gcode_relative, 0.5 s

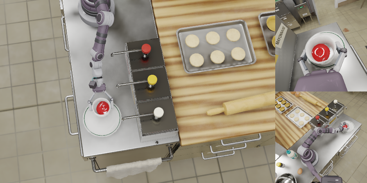R 493 47 66, 87 13 -48, 15 -99 0, 77. Camera 932 149 1717, -30 3 -95, -2 100 3

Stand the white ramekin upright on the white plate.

G91 G1 X8.6 Y1.6 Z-4.1 A0.4 B0.1 C0.5 S66.7
